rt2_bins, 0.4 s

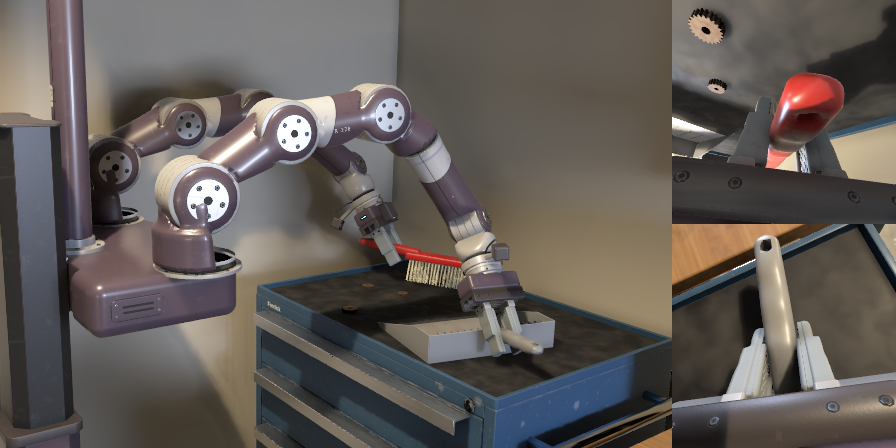R 503 -409 991, -17 -60 -78, -97 25 1, 26. L 657 49 1020, 23 -52 -83, 91 41 -1, 26. Camera -420 -1194 1435, 58 79 -21, 81 -59 2

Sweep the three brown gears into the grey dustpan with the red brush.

0 128 128 128 128 128 128 255 126 129 138 128 128 128 255
